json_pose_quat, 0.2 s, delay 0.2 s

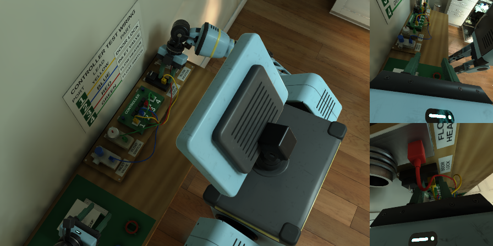R 516 -265 65, 1 58 -82, -100 1 0, 34. L 394 319 226, 1 -85 -53, -100 -1 0, 53. Base. Camera 73 361 1421, 19 -34 -92, -87 -50 1
{"right": {"position": [0.516, -0.265, 0.065], "rotation": [0.216, -0.669, 0.678, 0.213], "gripper": 0.034}, "left": {"position": [0.394, 0.319, 0.226], "rotation": [0.341, 0.622, -0.614, 0.346], "gripper": 0.053}, "base": [0.000, 0.000, 0.000]}

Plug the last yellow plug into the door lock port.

{"right": {"position": [0.514, -0.283, 0.095], "rotation": [0.214, -0.672, 0.675, 0.214]}}
